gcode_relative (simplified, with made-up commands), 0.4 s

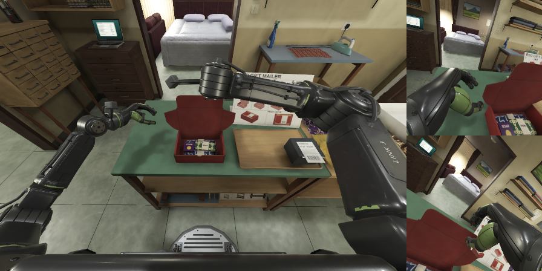R 563 -12 1133, 45 -1 -89, 89 -1 45, 39, tips 15 20 124, 24 74 126, 6 74 125, -10 40 66, -21 39 60. L 568 230 996, 24 -74 -62, -97 -19 -16, 40, tips 15 -19 125, 24 -74 125, 6 -75 125, -10 -40 66, -21 -39 60. Base. Head 0 49. Camera 102 2 1406, 66 0 -75, 0 -100 0

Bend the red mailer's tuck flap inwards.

T1 G91 G1 X0.0 Y0.0 Z0.0 A0.0 B0.0 C0.0 S39.9
T2 G91 G1 X12.6 Y-15.3 Z5.1 A-12.5 B4.8 C7.4 S40.5
